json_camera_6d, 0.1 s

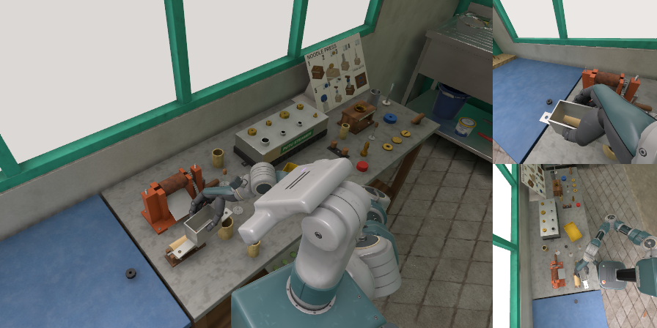R -129 164 1000, -45 88 14, -77 -46 44, 48, tips 16 14 125, 21 77 125, 4 77 125, -13 77 122, -27 76 109. Base. Camera 1005, 3 -72 -69
{"arm": {"position": [-0.129, 0.164, 1.000], "rotation": [-0.454, -0.094, -0.886, -0.769, -0.461, 0.443], "gripper": 0.048, "thumb": [0.016, 0.014, 0.125], "index": [0.021, 0.077, 0.125], "middle": [0.004, 0.077, 0.125], "ring": [-0.013, 0.077, 0.122], "little": [-0.027, 0.076, 0.109]}, "base": [0.000, 0.000, 0.000]}

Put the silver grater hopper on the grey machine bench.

{"arm": {"position": [-0.107, 0.216, 0.996], "rotation": [-0.425, -0.084, -0.901, -0.802, -0.428, 0.418], "gripper": 0.034, "thumb": [0.015, 0.044, 0.118], "index": [0.021, 0.062, 0.122], "middle": [0.004, 0.068, 0.123], "ring": [-0.013, 0.073, 0.121], "little": [-0.027, 0.075, 0.109]}, "base": [0.000, 0.000, 0.000]}
